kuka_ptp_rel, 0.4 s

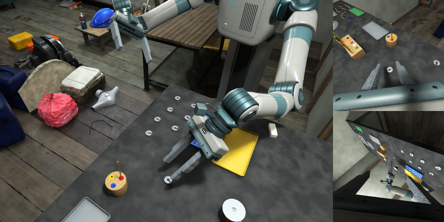R joints 52 36 -28 106 -99 61 -53, 715 -108 224, 49 81 -33, -77 22 -60, 128. L joints 61 21 -24 64 -134 77 -14, 906 248 73, 59 -31 -74, -47 -88 0, 50. Torso joints 636. Camera 1188 466 636, -55 -48 -69, -67 74 2

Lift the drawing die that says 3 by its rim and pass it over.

R: PTP_REL {A1 0.68, A2 -0.93, A3 -0.57, A4 -1.77, A5 1.05, A6 0.21, A7 -3.11}
L: PTP_REL {A1 -0.20, A2 -0.48, A3 -0.69, A4 -1.91, A5 -0.10, A6 -1.21, A7 -0.85}
